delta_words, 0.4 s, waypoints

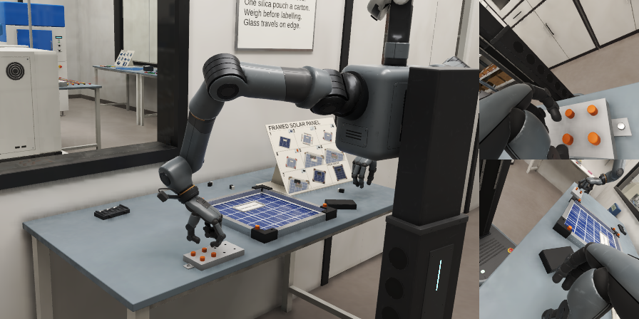R 508 545 1889, 0 100 0, -77 0 -64, 39, tips 17 19 124, 26 75 125, 6 74 125, -13 40 66. L -72 582 1325, 0 100 0, -96 0 28, 19, tips 17 -22 108, 26 -71 109, 6 -44 75, -13 -40 66. Base. Camera 620, 1 24 97, 100 -4 0

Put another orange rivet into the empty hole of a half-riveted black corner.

R right 0 open 1t500500500i500500500m500500500r500500500 L down 3 away 2 tipaway 0 close 5t500495500i500505500m500500499r500500500
